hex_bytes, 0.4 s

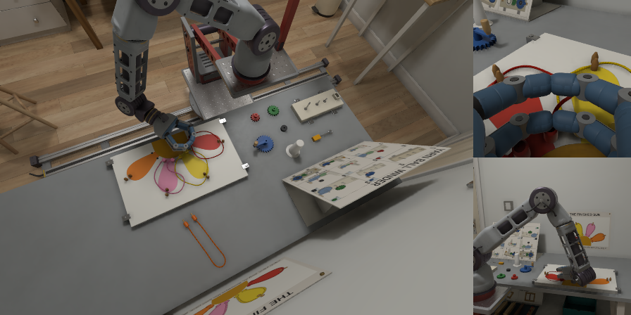R -99 728 312, 83 31 -47, -50 0 -87, 0, tips 18 -6 132, 18 5 132, -18 7 132, -18 -6 132. Base. Camera 790, 8 94 34, 100 -9 0

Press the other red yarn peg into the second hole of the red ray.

89C88D8537E3727805C018006E882480094C83480094B82C8006B2831800800800
